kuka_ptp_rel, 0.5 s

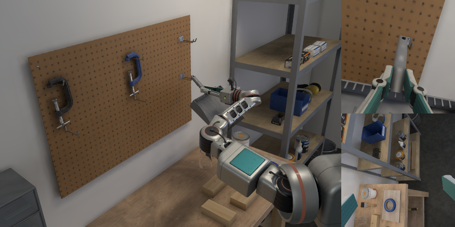R joints 152 48 -84 102 -124 136 44, 427 -288 651, 68 0 -73, -45 -78 -42, 144. L joints 104 42 -89 90 52 -118 -60, 755 462 511, 70 71 -5, 71 -70 0, 21. Torso joints 357. Camera -839 732 1176, 89 -5 -44, -7 -100 -4

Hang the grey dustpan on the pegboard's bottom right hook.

R: GRIP(144.0)
L: PTP_REL {A1 -2.20, A2 0.98, A3 -4.17, A4 0.00, A5 -9.33, A6 3.70, A7 3.08}
L: GRIP(0.4)
